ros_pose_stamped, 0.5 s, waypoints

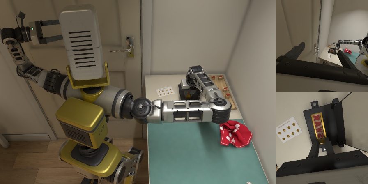R 433 -345 42, 19 8 -98, 41 -91 0, 21. L 214 268 444, 70 -71 -7, -71 -69 -12, 110. Base. Camera -474 -446 974, 63 29 -72, 40 -92 -2
right_pose: {position: {x: 0.4327, y: -0.3449, z: 0.0422}, orientation: {x: -0.972, y: -0.209, z: -0.105, w: 0.021}}
right_gripper: {position: 0.0209}
left_pose: {position: {x: 0.2139, y: 0.2680, z: 0.4440}, orientation: {x: 0.657, y: -0.320, z: 0.644, w: 0.225}}
left_gripper: {position: 0.1100}
base: {forward: 0.0000, left: 0.0000, turn_left: 0.000}

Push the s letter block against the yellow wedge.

right_pose: {position: {x: 0.4318, y: -0.3458, z: 0.0453}, orientation: {x: -0.973, y: -0.208, z: -0.099, w: 0.021}}
right_gripper: {position: 0.0000}
left_pose: {position: {x: 0.2150, y: 0.2673, z: 0.4445}, orientation: {x: 0.658, y: -0.320, z: 0.644, w: 0.225}}
